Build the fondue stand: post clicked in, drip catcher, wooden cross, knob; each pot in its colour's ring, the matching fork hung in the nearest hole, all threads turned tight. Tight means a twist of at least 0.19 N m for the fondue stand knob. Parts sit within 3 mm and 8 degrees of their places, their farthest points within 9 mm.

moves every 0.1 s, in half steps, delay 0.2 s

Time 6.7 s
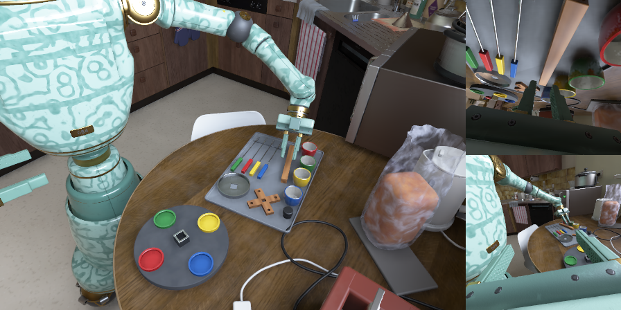C539 R403595360572506569570489429110e299594355 L546646427481576438596499471025e505568498

L502532496e489536488
L501522497e490530492
L497514499e492518496
L500506500
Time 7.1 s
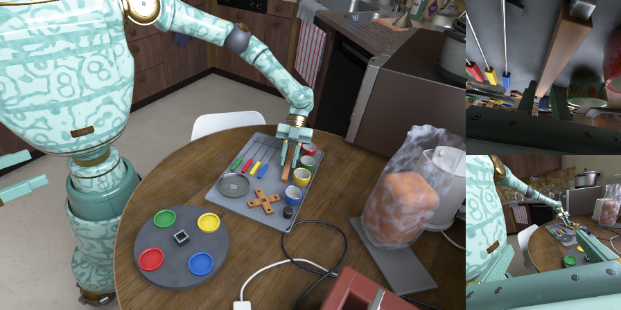C539 R403595360572506569570489429110e299595355 L546654426482575436596499471025e503576494

hold
hold
L500498500500500500475
hold
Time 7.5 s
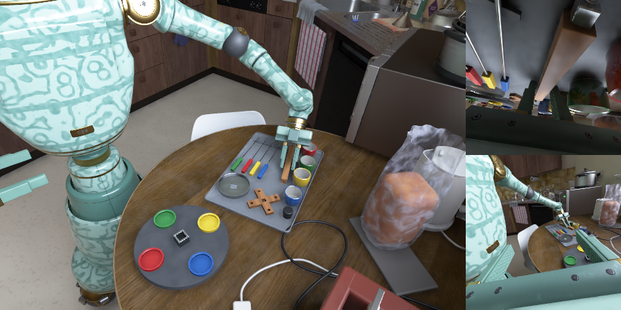C539 R403595360572506569570489429110e299594355 L546655426482575437596499471025e502578493

hold
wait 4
L498490501
L496478501502498499500
L494464499505494504500
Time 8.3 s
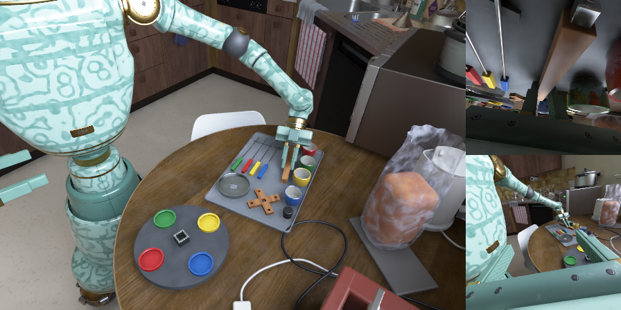C539 R403595360572506569570489429110e299594355 L546655425482575437596499471018e502578493

L492454496507490510500
L485454488508484516500
L479460483512478521500
L477468480515476521500
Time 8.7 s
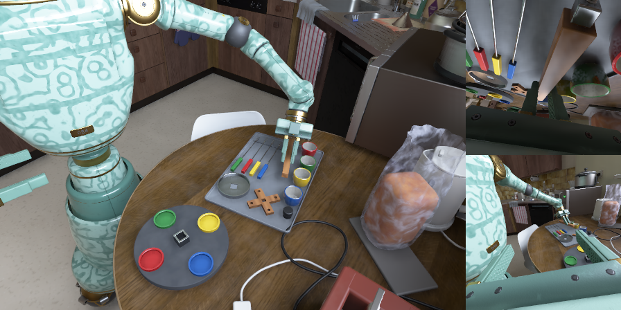C539 R403595360572506569570489429110e299594355 L545647425482577439597505478018e504572497

L475476478515476521500
L471480476515476521500
L468482474513476523500
L465482470513474523500
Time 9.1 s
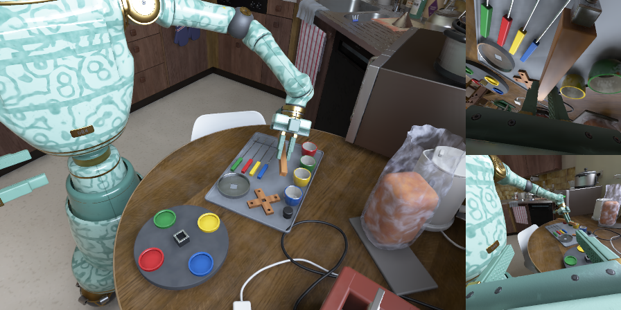C539 R403595360572506569570489429110e299594355 L540641420481580443598520495018e506565498

L464484469515474521500
L464484469515476521500
L461484468514476524500
L461484468514476524500
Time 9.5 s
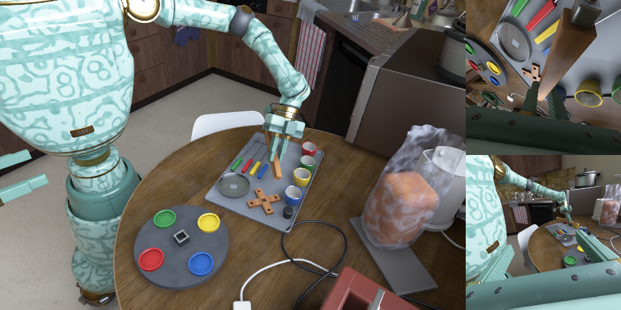C539 R403595360572506569570489429110e299594355 L532637413477582448591537519018e507563497

L461484468515474521500
L461486468515474521500
L461486468515476521500
L464486469515476521500
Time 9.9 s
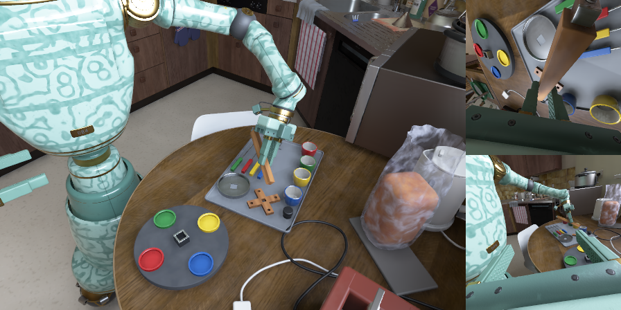C539 R403595360572506569570489429110e299594355 L523634406472583452577549541018e507565494

L464488469516474523500
L464488469513474523500
L461488468513476523500
L464490469515476521500
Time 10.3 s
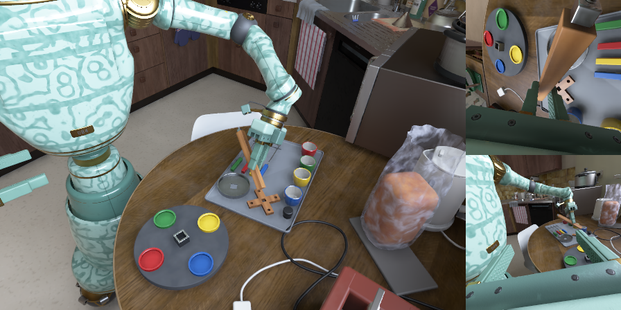C539 R403595360572506569570489429110e299594355 L515631399467583455558555560018e508567489

L464490469515474521500
L463490467515474521500
L460490467515476521500
L459490465513476523500
